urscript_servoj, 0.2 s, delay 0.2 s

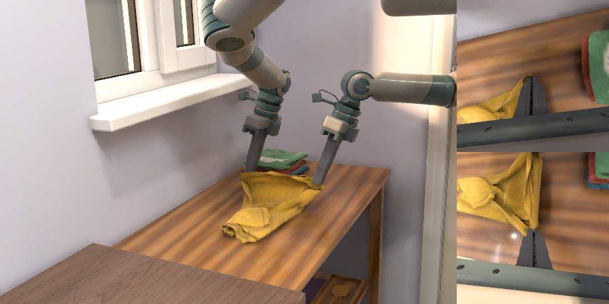R joints -21 24 -21 126 15 -74 33, 336 -176 846, 31 23 -92, 0 -97 -24, 3. L joints 62 -15 -116 63 -124 72 -86, 528 -162 847, 26 14 -96, 0 -99 -14, 2. Torso joints 943. Base. Camera -99 1024 1285, 48 -83 -27, -87 -49 -5
servoj([-0.3616, 0.4117, -0.3744, 2.1941, 0.2603, -1.2936, 0.5736]) # right
rq_move(250) # right
servoj([1.0886, -0.2650, -2.0285, 1.1038, -2.1611, 1.2483, -1.4954]) # left
rq_move(251) # left
set_torso([0.943])
set_base([0.000, 0.000, 0.0000])

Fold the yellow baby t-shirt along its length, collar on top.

servoj([-0.3676, 0.4227, -0.3650, 2.1810, 0.2838, -1.2681, 0.5676]) # right
rq_move(255) # right
servoj([1.0777, -0.2836, -2.0344, 1.0716, -2.1640, 1.2455, -1.5019]) # left
rq_move(255) # left
